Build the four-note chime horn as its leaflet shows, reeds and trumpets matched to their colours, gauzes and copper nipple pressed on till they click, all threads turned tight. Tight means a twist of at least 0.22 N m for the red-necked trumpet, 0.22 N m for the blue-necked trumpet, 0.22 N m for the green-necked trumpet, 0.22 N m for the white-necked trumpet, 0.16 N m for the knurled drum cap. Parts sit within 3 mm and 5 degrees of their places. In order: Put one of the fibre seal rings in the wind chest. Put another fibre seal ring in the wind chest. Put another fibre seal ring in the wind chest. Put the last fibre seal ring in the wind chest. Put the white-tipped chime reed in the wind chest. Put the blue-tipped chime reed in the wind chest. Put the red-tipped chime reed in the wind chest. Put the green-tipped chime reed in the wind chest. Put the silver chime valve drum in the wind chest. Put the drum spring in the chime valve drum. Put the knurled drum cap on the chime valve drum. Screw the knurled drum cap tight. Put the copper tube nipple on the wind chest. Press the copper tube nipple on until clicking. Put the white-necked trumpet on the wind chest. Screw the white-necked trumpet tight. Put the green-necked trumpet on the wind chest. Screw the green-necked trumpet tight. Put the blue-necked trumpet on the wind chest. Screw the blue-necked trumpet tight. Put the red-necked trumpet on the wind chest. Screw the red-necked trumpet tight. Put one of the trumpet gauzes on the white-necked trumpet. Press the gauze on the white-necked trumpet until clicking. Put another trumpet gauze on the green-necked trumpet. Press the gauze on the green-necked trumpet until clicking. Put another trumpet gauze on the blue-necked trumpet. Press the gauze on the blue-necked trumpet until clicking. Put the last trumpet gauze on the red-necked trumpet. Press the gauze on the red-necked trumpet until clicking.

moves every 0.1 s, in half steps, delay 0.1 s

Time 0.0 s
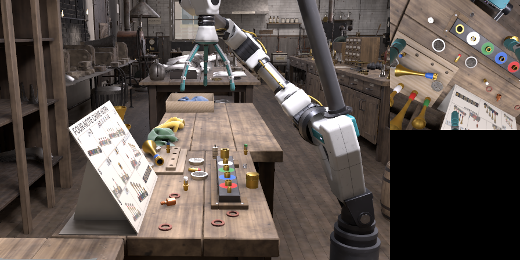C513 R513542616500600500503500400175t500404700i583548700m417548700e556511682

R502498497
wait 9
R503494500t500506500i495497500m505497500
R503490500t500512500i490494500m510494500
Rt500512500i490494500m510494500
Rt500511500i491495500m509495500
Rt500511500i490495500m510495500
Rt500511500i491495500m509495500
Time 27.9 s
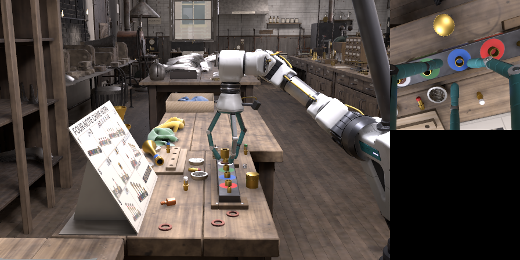C513 R528592566498600500425499434047t500470699i526515699m475514699e572525647

R500502368498512499500e451472400
R500508371498512499500e453478396
R500514371498512499500e457484394
R502520372498512499500e458492393
R500532378500510500500e460502394
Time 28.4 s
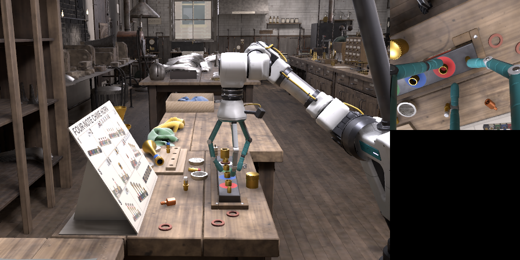C513 R528593538499600500419500442047t500470699i526515699m475514699e562518622

R500546385500510500500e462510400
R500556410e467518421
R501558442497506500500e475522456
R502546472e482520480
R502526490
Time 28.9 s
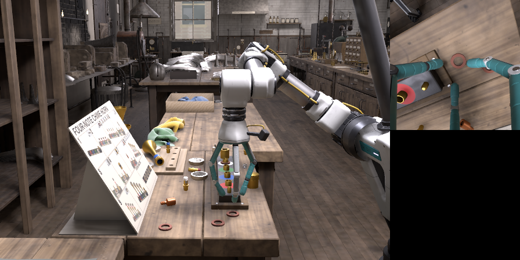C513 R528603515500600501415501447047t500470699i526515699m475514699e555519602

hold
hold
hold
hold
hold
R502512501
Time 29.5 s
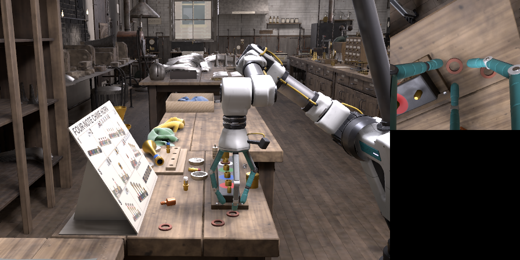C513 R528607514500600500415500448047t500470699i526515699m475514699e554520601

R499526502
R499536502
R500534500
R503522500
hold
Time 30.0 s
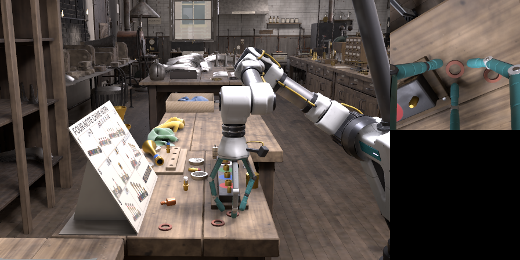C513 R528613514500600500415500448047t500470699i526515699m475514699e552523601

hold
Rt500502500i498499500m502499500
Rt500504500i496498500m504498500
hold
Rt500504500i496498500m504498500
Rt500504500i496498500m504498500
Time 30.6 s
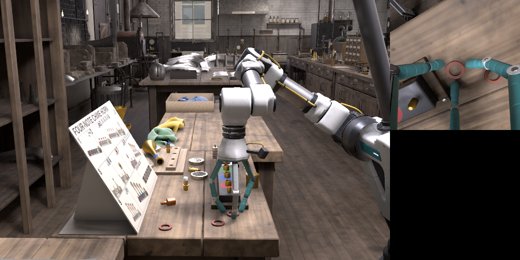C513 R528613514500600500415500448040t500473699i523513699m478513699e552523602

R502502497t500504500
Rt500504500i497498500m504498500
Rt500504500i497498500
Rt500504500i497498500m503498500
Rt500499500i496498500m504498500
Rt500503499i496498499m504498499
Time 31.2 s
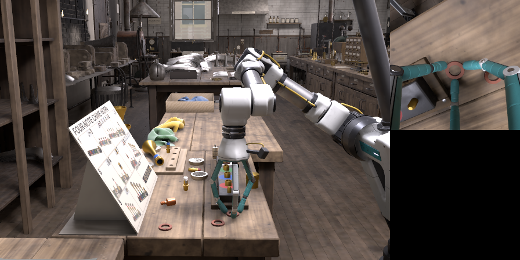C513 R528613514500600500415500448030t500478699i519511699m482510699e552523601

Rt500507498i492495497m509495497
R503498500m508496497
R503482500m508496498
R503460502500498500500i493496498e508488503
R501432516500492500500t500504499i494497499m505497499e516480516
R501412533500486500500t500505499i494497499m505497498e522478535
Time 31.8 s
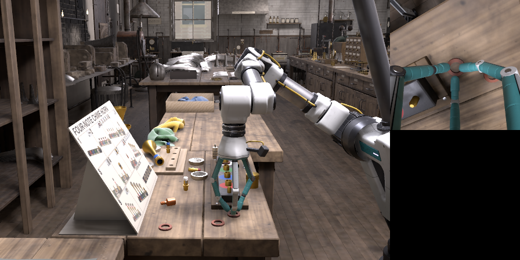C513 R528611515500600500415500448015t500484698i512507697m489506697e552522602

R502412560500476500500t500506499i494496499m506496498e523486558
R501432564500472500500t500499502i503501503m498501503
R502462546t500498503i502501504m497502504
Rt500500502i501501503m499501503
Rt500504501i496498501m503498501
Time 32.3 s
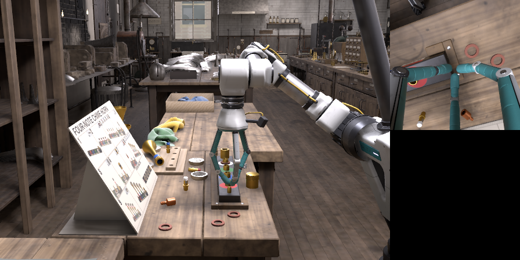C513 R527595525500600499424499435011t500487699i510505699m491505699e557519613

Rt500505500i495497500m504498500
R502498497500500500500t500505500i495497500m505497500
R503494500t500498500i504503500m496502500
R503478500t500490500i510506499m491506500
R503468492500502500500t500485500i514508500m486508500
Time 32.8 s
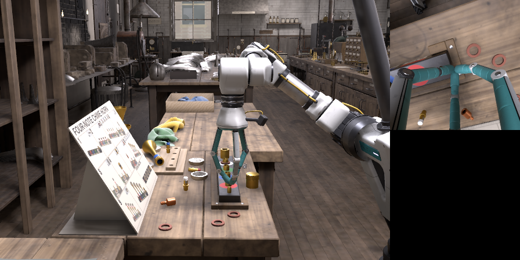C513 R527595525500600499424499435002t500492700i506503700m494503700e557519613

R504484466500512500500t500484500i515509500m485509500
R507518441503520500500t500488500i511506500m489506500
R507554431503524500500t500494500e480506437
R505570440502520501500e481512447
R505568462500514500500e483516469
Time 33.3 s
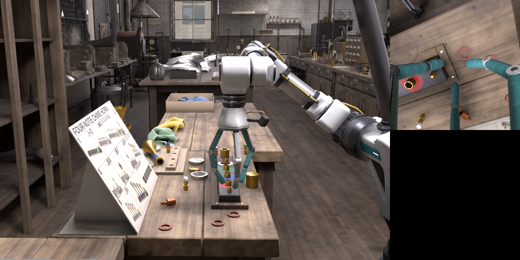C513 R528596518500600500419500442045t500471700i525514700m475514700e556518605

R505554479
R503532492
R503512495499502502500
hold
R503498500
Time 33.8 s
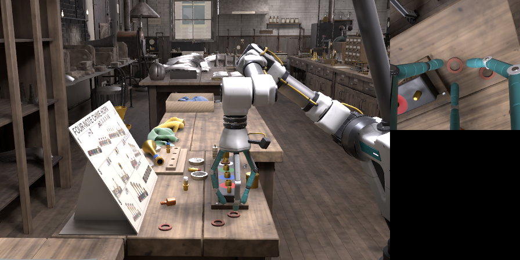C513 R528607513500600500415500447046t500471700i525514700m475514700e554520600

hold
R501502498
R501514498
R500528500
R500536500
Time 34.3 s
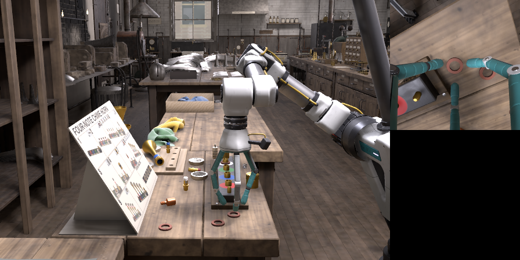C513 R528607513500600500415500448046t500471700i525514700m475514700e554520600

R501534498
R504522498
hold
Ri500501500
R501502498
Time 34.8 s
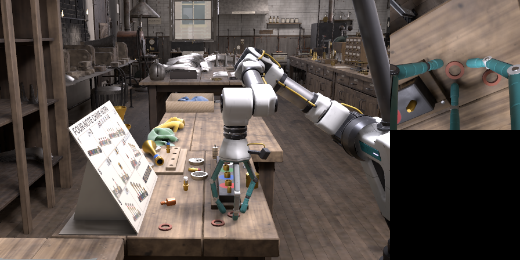C513 R528613513500600500415500448046t500471700i525514700m475514700e552523600

Rm500501500
Rt500504500i497499500m503498500
Rt500505500i496498500m505498500
Rt500505500i496498500
Rt500505500i496498500m505498500
Rt500505500i496498500m504497500
Rt500505500i496498500m504497500
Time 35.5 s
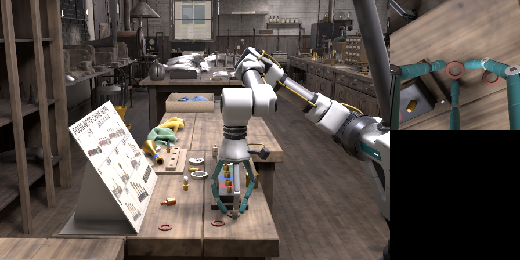C513 R528613513500600500415500448036t500475700i521512699m479512699e552523600

Rt500505500i496498500m504497500
Rt500501500i500499500m501500500
Rt500505498i495497498m505497498
Rt500507497i491495497m509495497
hold
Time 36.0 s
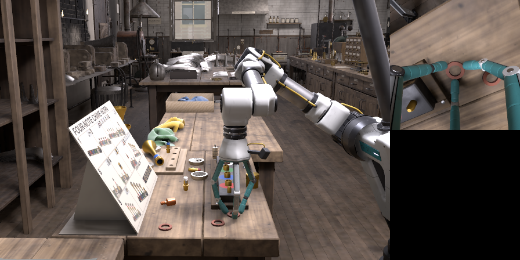C513 R528613513500600500415500448030t500479700i519511699m482511699e552523600

R504494498
R503486500
R503474500
R500460503500498500500t500504499i494496498m506496498e510488507
R500434517500492500500t500505499i493496498m508496498e515482518
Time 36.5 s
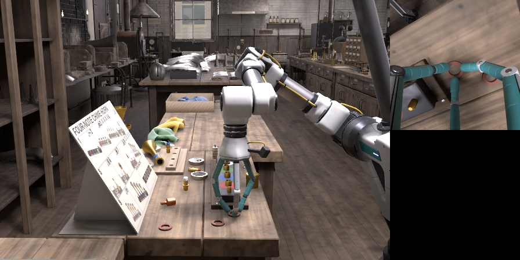C513 R528612513500600500415500448021t500483698i514509698m485508698e552522600

R501418537500484500500t500506499i492495497m509495497e521480539
R501414564500474500500t500508498i490494496m511494496e523488568
R501426586500466500500e522500584
R498442604500458500500i490494497e521512595
R501460610502454501500e522520598
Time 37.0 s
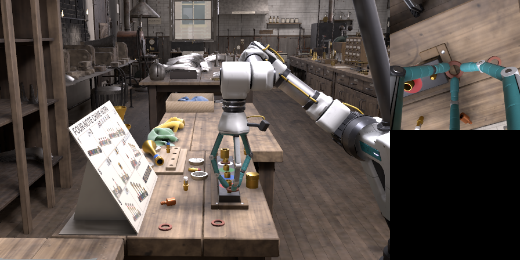C513 R528596523500600499423499437021t500483698i514509698m485508698e557518611

R501484610503454500500e520530597
R501504600503460500500
R500526570503472500500
R500536539502484501500
R501528513
